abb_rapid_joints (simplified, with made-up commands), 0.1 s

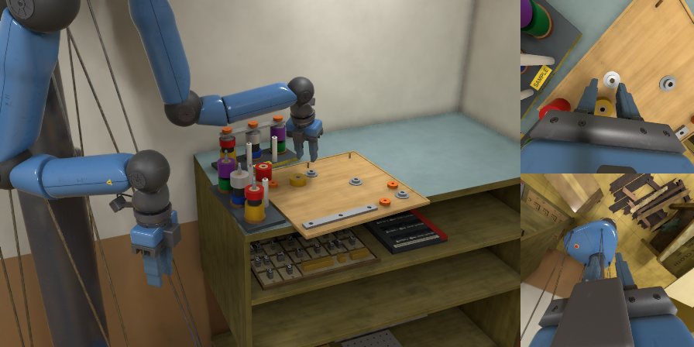R joints 9 -31 135 0 -104 0, 240 -239 124, 0 0 -100, -15 -99 0, 30. L joints 28 4 94 -10 -88 -137, 435 452 74, 7 24 -97, 95 -31 -1, 34. Torso joints 834. Base. Camera 623 -1095 808, -19 87 -46, 98 20 -1
T_ROB_R: MoveAbsJ [8.6,-31.3,134.9,0.1,-103.6,0.1], v10, fine, tool0;
T_ROB_R: g_MoveTo 30.1;
T_ROB_L: MoveAbsJ [28.2,4.4,94.2,-10.4,-88.1,-136.9], v10, fine, tool0;
T_ROB_L: g_MoveTo 34.5;
Set_torso [834.0];
Set_base [0.0,0.0,0.0];

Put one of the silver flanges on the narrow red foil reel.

T_ROB_R: MoveAbsJ [8.7,-31.4,134.9,0.1,-103.5,-0.1], v10, fine, tool0;
T_ROB_L: MoveAbsJ [28.7,6.5,88.9,-9.6,-84.8,-137.0], v300, fine, tool0;
Set_base [-0.2,-0.1,0.0];
